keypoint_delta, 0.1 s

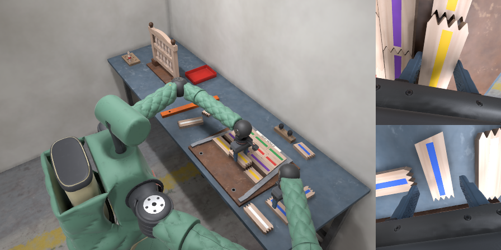R 364 1250 795, 0 100 0, -85 0 -52, 73. L 212 1254 1083, 0 100 0, -85 0 -52, 54. Camera 2068, -4 68 73, 100 6 0

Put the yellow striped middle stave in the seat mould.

R500509500500499499500499499 L500507500511500506489501492
